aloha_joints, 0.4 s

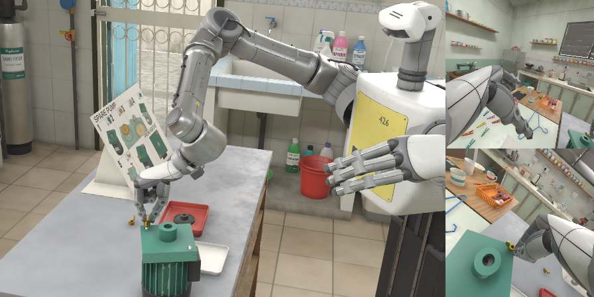R joints 109 36 -110 94 -113 65 -69, 663 -56 179, 9 -1 -100, 93 -35 8, 0, tips 17 44 134, 18 59 135, 7 49 68, -11 47 60. L joints 12 62 56 123 -97 90 -125, 434 415 489, 53 -58 -62, -84 -43 -32, 104, tips 9 10 133, 25 -112 135, 7 -113 135, -11 -113 131. Torso joints 741. Base. Camera 856 1054 818, -29 -88 -38, -96 29 6
[0.216, 1.087, 0.985, 2.145, -1.687, 1.571, -2.182, 1.00, 0.009, 0.010, 0.133, 0.025, -0.112, 0.135, 0.007, -0.113, 0.135, -0.011, -0.113, 0.131, 1.906, 0.623, -1.921, 1.636, -1.964, 1.140, -1.206, 0.00, 0.017, 0.044, 0.134, 0.018, 0.059, 0.135, 0.007, 0.049, 0.068, -0.011, 0.047, 0.060, 0.741, 0.000, 0.000, 0.000]

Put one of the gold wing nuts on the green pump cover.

[0.217, 1.088, 0.982, 2.144, -1.687, 1.571, -2.181, 1.00, 0.009, 0.010, 0.133, 0.025, -0.112, 0.135, 0.007, -0.113, 0.135, -0.011, -0.113, 0.131, 1.895, 0.472, -1.915, 1.433, -1.748, 1.428, -0.927, 0.00, 0.018, 0.058, 0.129, 0.020, 0.045, 0.130, 0.007, 0.049, 0.068, -0.011, 0.047, 0.060, 0.740, 0.000, 0.000, 0.000]
